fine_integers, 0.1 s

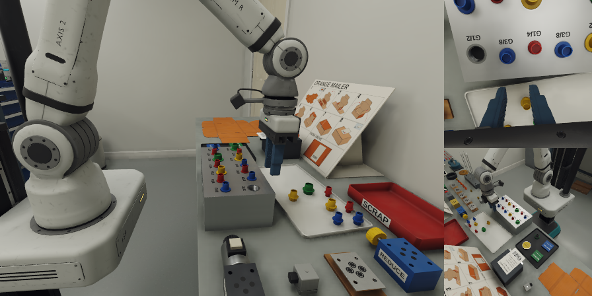R 503 -7 905, -1 0 -100, -3 100 0, 30. Base. Camera 350 -456 1114, 8 94 -34, 100 -8 1
50337,-745,90469,489,-31272,-23,2951,0,0,0

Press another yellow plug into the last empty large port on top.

54025,1,88448,489,-31315,-41,2951,-8,0,0
